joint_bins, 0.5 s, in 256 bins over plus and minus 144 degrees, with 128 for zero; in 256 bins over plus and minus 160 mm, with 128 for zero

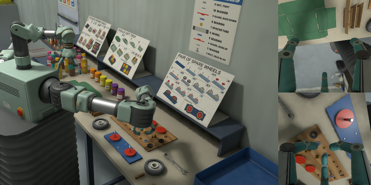R joints 92 83 -103 117 -124 96 88, 360 -445 83, 0 0 -100, -14 99 0, 32, tips 0 -28 133, 19 11 133, -19 11 133. L joints 108 40 -95 104 -113 114 -64, 478 192 249, 0 0 -100, 0 -100 0, 142, tips 0 82 147, 71 -41 147, -71 -41 147. Torso joints 409. Base. Camera -640 -1026 923, 76 46 -46, 54 -84 4

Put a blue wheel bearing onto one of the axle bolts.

127 125 126 124 129 124 129 48 128 131 128 128 128 128 128 128 128 128 128 128 128 128 128 128 255 128 128 128 128 128 128 128 128 128 128 128 128 128
